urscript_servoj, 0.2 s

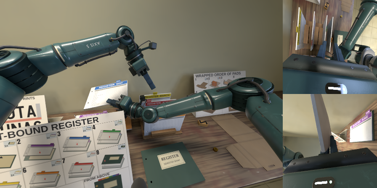R joints 96 20 -114 107 140 31 -154, 482 141 218, 46 88 -3, 26 -18 -95, 5. L joints 108 15 -88 71 -52 79 -27, 488 -54 304, -12 -52 -85, -99 -4 17, 24. Torso joints 344. Base. Camera 119 -1 493, 84 -2 -54, -2 -100 0
servoj([1.6783, 0.3463, -1.9971, 1.8701, 2.4498, 0.5471, -2.6934]) # right
rq_move(244) # right
servoj([1.8871, 0.2636, -1.5404, 1.2362, -0.9163, 1.3747, -0.4781]) # left
rq_move(200) # left
set_torso([0.344])
set_base([0.000, 0.000, 0.0000])

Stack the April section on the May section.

servoj([1.6220, 0.2399, -2.0235, 1.8106, 2.4721, 0.6528, -2.7493]) # right
rq_move(255) # right
servoj([1.8804, 0.2728, -1.5758, 1.3054, -0.9554, 1.2949, -0.4447]) # left
set_torso([0.341])
set_base([0.000, 0.000, -0.0003])
